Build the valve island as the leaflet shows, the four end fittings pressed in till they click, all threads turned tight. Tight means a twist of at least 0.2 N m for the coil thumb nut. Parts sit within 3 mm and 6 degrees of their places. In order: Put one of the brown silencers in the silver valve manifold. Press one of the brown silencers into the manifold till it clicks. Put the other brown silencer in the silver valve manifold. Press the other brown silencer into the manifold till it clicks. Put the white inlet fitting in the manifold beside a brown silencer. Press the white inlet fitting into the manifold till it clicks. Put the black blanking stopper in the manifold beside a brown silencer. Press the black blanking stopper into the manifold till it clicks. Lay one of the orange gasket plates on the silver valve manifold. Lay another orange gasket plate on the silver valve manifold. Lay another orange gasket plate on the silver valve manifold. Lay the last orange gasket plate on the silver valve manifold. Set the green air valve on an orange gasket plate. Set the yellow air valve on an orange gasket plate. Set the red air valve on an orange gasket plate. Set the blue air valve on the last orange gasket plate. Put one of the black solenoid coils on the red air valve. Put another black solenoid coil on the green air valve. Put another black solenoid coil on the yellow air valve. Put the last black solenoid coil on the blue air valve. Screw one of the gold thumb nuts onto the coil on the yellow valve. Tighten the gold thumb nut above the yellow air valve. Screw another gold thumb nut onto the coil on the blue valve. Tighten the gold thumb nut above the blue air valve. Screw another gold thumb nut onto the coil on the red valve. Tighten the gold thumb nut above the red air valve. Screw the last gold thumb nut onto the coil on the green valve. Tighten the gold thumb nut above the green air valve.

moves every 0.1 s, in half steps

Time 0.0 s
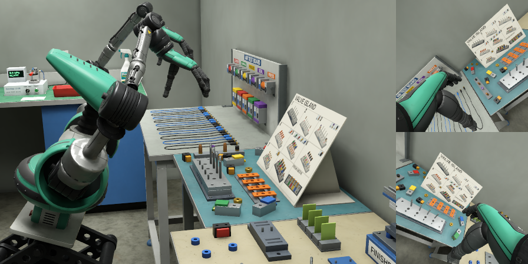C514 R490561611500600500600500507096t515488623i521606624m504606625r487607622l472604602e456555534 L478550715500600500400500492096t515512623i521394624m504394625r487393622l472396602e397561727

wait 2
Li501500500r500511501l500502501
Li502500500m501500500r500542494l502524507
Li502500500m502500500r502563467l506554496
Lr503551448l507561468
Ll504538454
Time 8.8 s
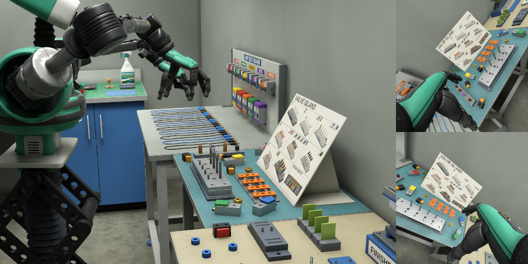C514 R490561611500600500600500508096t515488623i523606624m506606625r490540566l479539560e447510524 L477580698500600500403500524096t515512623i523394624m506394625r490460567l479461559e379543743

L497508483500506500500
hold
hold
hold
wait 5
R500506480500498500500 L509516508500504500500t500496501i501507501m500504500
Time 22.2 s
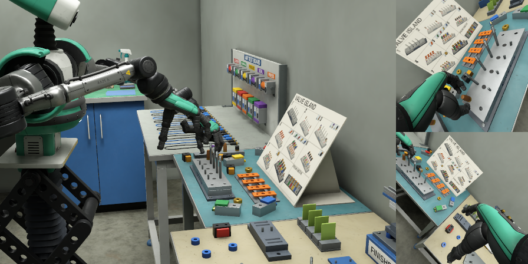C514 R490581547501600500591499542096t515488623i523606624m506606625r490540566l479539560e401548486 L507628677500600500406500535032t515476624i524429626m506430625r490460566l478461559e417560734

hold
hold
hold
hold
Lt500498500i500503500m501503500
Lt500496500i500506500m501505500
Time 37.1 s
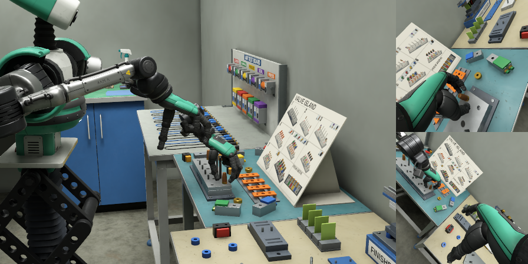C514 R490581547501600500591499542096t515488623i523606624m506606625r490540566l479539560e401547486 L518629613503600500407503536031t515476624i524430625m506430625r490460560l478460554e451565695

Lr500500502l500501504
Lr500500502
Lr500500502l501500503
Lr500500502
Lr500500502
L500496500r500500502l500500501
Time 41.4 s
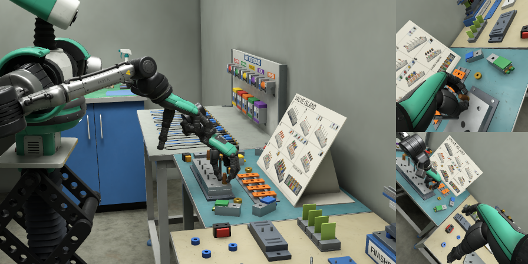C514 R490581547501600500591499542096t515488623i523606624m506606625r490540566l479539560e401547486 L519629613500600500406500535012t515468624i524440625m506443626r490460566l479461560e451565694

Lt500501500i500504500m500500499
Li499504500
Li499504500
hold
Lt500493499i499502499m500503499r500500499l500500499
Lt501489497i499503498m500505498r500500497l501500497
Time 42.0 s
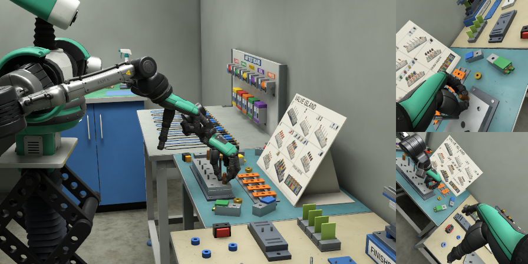C514 R490581547501600500591499542096t515488623i523606624m506606625r490540566l479539560e401547486 L519629613500600500406500535009t515468624i523444625m507443625r490460565l479461559e451565693

Lt501491498
L500496500t501491497i499504498r500500497
L500494500t501490497i499506498m499505498r500500497l501500497
L500492500
Lt501488497m499506498r500500497
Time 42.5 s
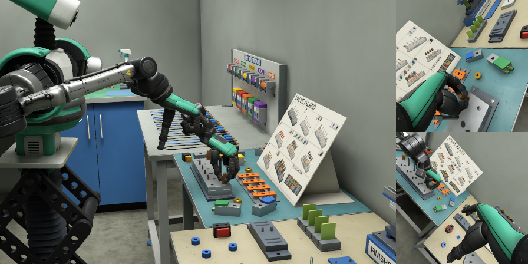C514 R490581547501600500591499542096t515488623i523606624m506606625r490540566l479539560e401547486 L519629613500600500406500535007t515467624i523445625m506444625r490460561l480461555e451565694

L500492500t501486496i499507498m500507497r500500497l500500498
Lt501485495i498507497l500500498
Lm500507496r500499498
Lt501483494i498509497m499509496l500499498
Lt501487496i499506498m499507497l500499499
Lt500496499i500502499m500502499r500501500l500500501
Lt500501500i500499500m501499500r500501501l500501501
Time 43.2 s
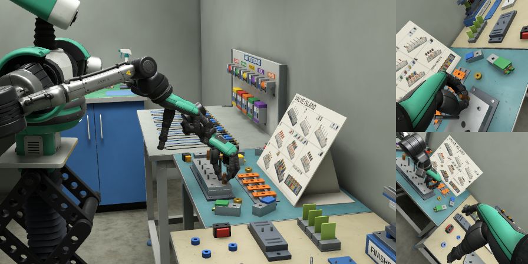C514 R490581547501600500591499542096t515488623i523606624m506606625r490540566l479539560e401547486 L519629613500600500406500535008t515467624i524445625m506444625r491460558l479460553e451565694

Lt500501500i500498500m501498500
Lt500501500i500498500m500498500
Lt500501500i500497500m500497500
Lt500505500i500493500m500493500r500500501l501500501
Lt500507500i500491500m500492500r500500502l500500502
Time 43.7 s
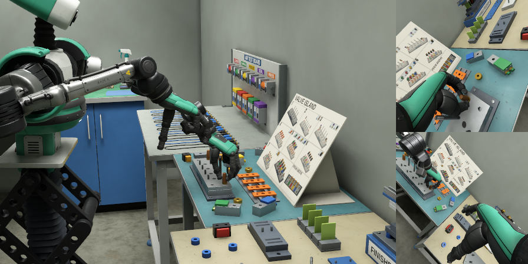C514 R490581547501600500591499542096t515488623i523606624m506606625r490540566l479539560e401547486 L519628613501600500406500535018t515471625i524439625m507438625r491460559l479461554e451564694

Lt500505500r500500505l500499504
Lt500501500i500496500l500500504
Ll500500503
Lm500499500r499499503
Li500499500r499500502l500500502
L500498500
Lr500500501
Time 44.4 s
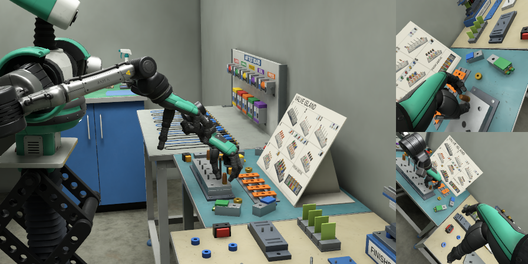C514 R490581547501600500591499542096t515488623i523606624m506606625r490540566l479539560e401547486 L519628613500600500406500535026t515474625i524433625m507433625r490460566l478461559e451564694

hold
L500494500
L500478500
L500456502
L499436504
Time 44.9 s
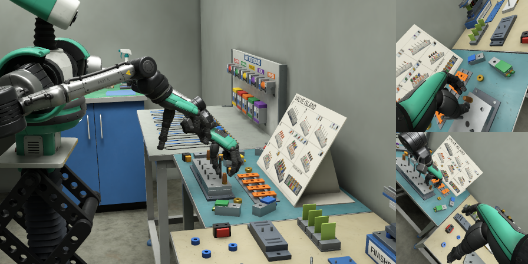C514 R490581547501600500591499542096t515488623i523606624m506606625r490540566l479539560e401547486 L519623613501600500406500535026t515474625i524433625m507433625r490460566l478461559e452563694

L498426510e503462517
L498426528
L497432553
L495454581
L492476603
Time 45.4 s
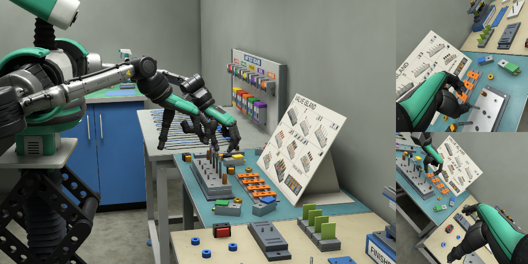C514 R490581547501600500591499542096t515488623i523606624m506606625r490540566l479539560e401548486 L518607625501600500406501535026t515474625i524433625m507433625r490460566l478461559e449555704

L492492615e448490581
L493498617e442488578
L493498617
L493502617
L493500617
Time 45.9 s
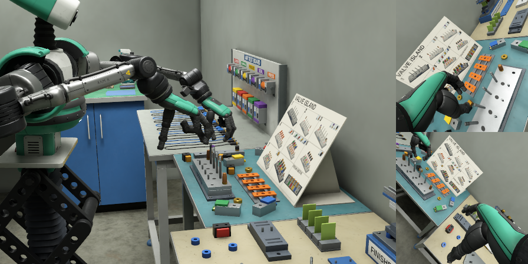C514 R490581547501600500591499542096t515488623i523606624m506606625r490540566l479539560e401547486 L517607652501600500406501535026t515474625i524433625m507433625r490460566l478461559e435553723

L493500617
L491498619
L491500619e443488539
L493500617
L493500617
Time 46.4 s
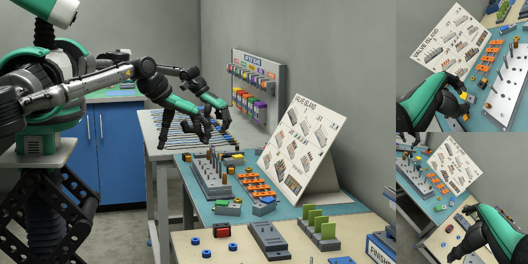C514 R490581547501600500591499542096t515488623i523606624m506606625r490540566l479539560e401547486 L515607681501600500406501535026t515474625i524433625m507433625r490460566l478461559e420552734

L491500617
L492502615
L493514609
L494530597
L495552572
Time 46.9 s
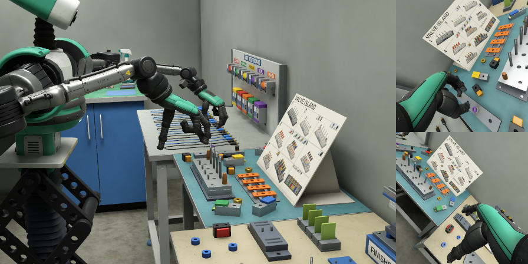C514 R490581547501600500591499542096t515488623i523606624m506606625r490540566l479539560e401547486 L514611711501600500406501535026t515474625i524433625m507433625r490460566l478461559e410552738

L498566547
L499566522
L500550508e511504496
L500528500500502500500e507500497
hold
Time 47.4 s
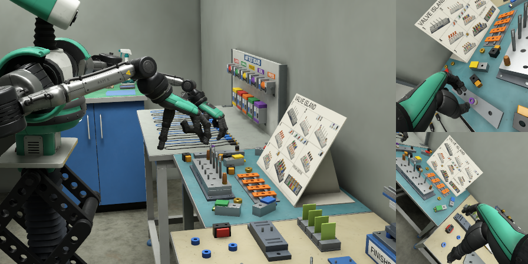C514 R490581547501600500591499542096t515488623i523606624m506606625r490540566l479539560e401547486 L514623715500600500407500536026t515474625i524433625m507433625r490460566l478461559e411554738

hold
hold
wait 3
L496516499
L495532497
L495544497
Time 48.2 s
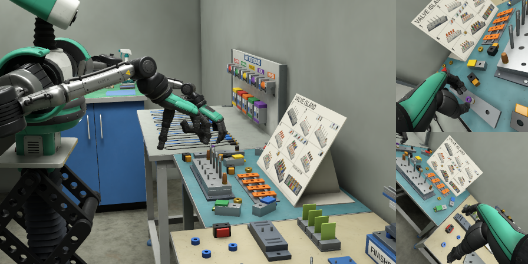C514 R490581547501600500591499542096t515488623i523606624m506606625r490540566l479539560e401547486 L513627715500600500407500536026t515474625i524433625m507433625r490460566l478461559e411555737

L498542500
L498536500
L500526500
hold
hold
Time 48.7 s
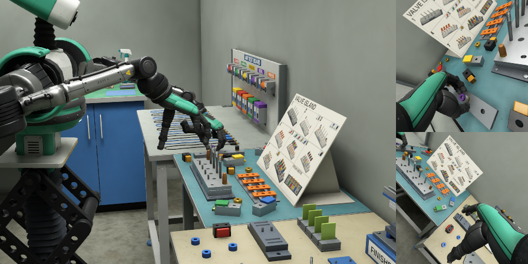C514 R490581547501600500591499542096t515488623i523606624m506606625r490540566l479539560e401547486 L513634715500600500407500536026t515474625i524433625m507433625r490460566l478461559e412558736

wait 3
L500500500t500494500i500504500m499505500
hold
Lt500494500i500504500m500505500
Lt500495500i500504500m500505500
Lt500495500i500504500m500505500
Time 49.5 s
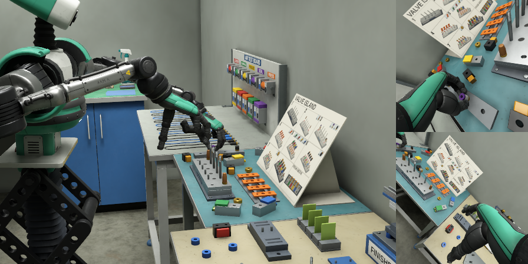C514 R490581547501600500591499542096t515488623i523606624m506606625r490540566l479539560e401547486 L513634715500600500407500536014t515467625i524437625m506439625r490460566l478461559e412558736

Lt500495500i500504500m500505500
Lt500500499i500504500m500501499
Lt500500499i500504500m500500499
Li500505500
Lt500493499i500501500m500503500
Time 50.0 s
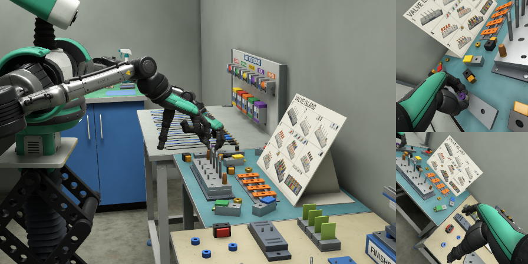C514 R490581547501600500591499542096t515488623i523606624m506606625r490540566l479539560e401547486 L513634715500600500407500536011t515467625i524443626m506440625r490460566l478461559e412558736

Lt501487496i499502498m500505498r500499498l501500498
Lr500500497
L498488500t501488496i499504498m500506497l501500497
L500466500i499506498m499507497r500500497
L496448489500488502500t501489497r500500497l501500497
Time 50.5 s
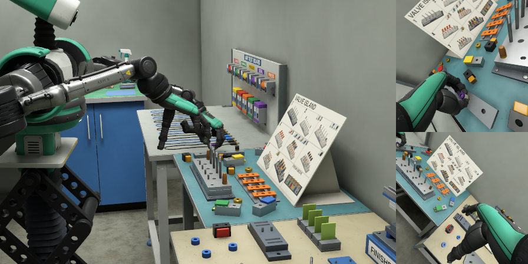C514 R490581547501600500591499542096t515488623i523606624m506606625r490540566l479539560e401547486 L512633715500600500407500536008t515464624i524441625m507441625r490460563l479461557e411557737

L487446465500468502500t501488496r500500497
L477458444502450502500m500507497r500500497l500500498
L475472433502438500500t501486496i498506498m500508497r500499497l500500498
L476484429500432498500t502484494i498508497m500509496l500500498
L475488425498426498500r500499498l500499498
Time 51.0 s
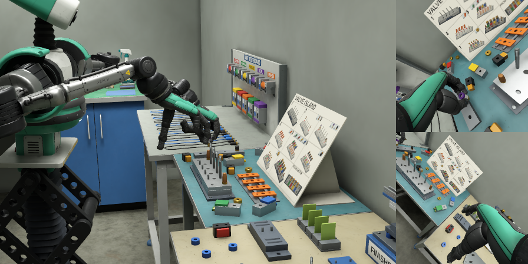C514 R490581547501600500591499542096t515488623i523606624m506606625r490540566l479539560e401547486 L507622702499600501400499495007t515464624i523442625m506441625r490460558l479461553e409554738

L474490423500422500500r500499498
L472488418500422500500t501484495
L472486418500424498500
L472490422500426500500r499499499l500499499
L474496431500434502500e577522445
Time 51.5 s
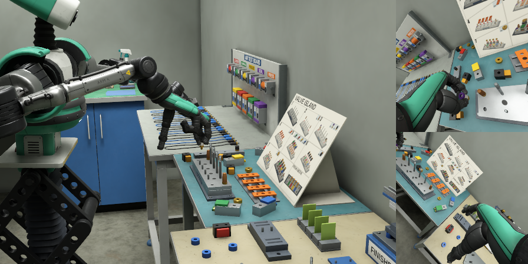C514 R490581547501600500591499542096t515488623i523606624m506606625r490540566l479539560e401547486 L500619683501600500424501435007t516464624i523442625m506441625r490459557l478459552e423560730

L482510449500452502500
L490516471502470502500
L494514489
hold
hold
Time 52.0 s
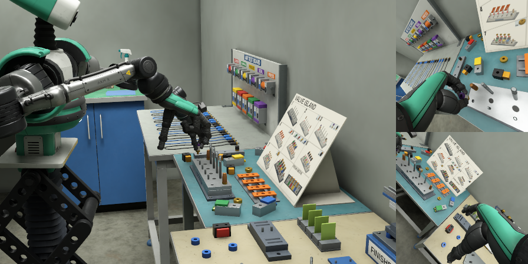C514 R490581547501600500591499542096t515488623i523606624m506606625r490540566l479539560e401548486 L498621676500600501442500419007t516464624i523442625m506441625r490458556l478459551e432563723

hold
L500500498
hold
hold
hold
L498508498502500498500
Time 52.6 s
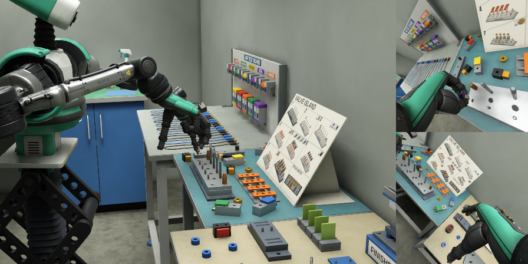C514 R490581547501600500591499542096t515488623i523606624m506606625r490540566l479539560e401548486 L498622676500600501441500419007t516464624i523442625m506441625r490458556l478459551e432563723

L499516494t500485494r500499500l500499500
L500522490505500497500
L500520492
L499516496502500498500
L500510502
